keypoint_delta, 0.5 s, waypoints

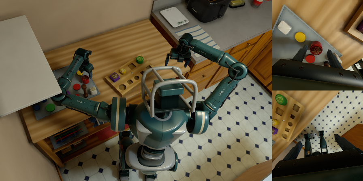R 342 1007 816, 0 100 1, 100 0 0, 110. L -224 1215 857, 1 100 1, 84 0 -54, 66. Base. Camera 1299, 8 85 52, 100 -10 0

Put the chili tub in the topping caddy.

R501501501498499499498501499 L490520490496500503504500497 B500500500
